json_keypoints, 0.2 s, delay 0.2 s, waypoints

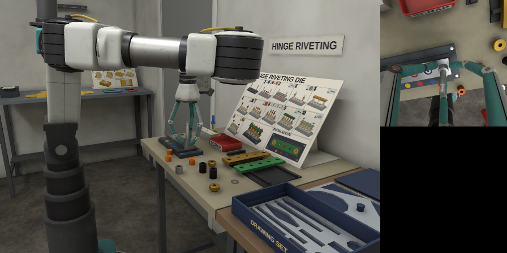R 403 -93 48, 0 2 -100, -65 -76 -1, 26, tips 0 -20 199, 17 10 199, -17 10 199. Base. Camera 28 -931 356, 40 88 -27, 91 -42 0
{"arm": {"points": [403.5, -95.0, 168.3, 418.2, -75.2, 48.7, 388.5, -110.2, 48.1], "thumb": [0.0, -19.8, 199.0], "index": [16.6, 9.5, 199.0], "middle": [-16.6, 9.7, 199.0]}, "base": [0.0, 0.0, 0.000]}

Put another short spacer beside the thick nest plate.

{"arm": {"points": [403.3, -93.9, 210.8, 420.1, -74.1, 91.0, 387.4, -112.6, 90.7], "thumb": [0.0, -21.3, 199.0], "index": [18.2, 10.7, 199.0], "middle": [-18.5, 10.7, 199.0]}, "base": [0.0, 0.1, 0.000]}
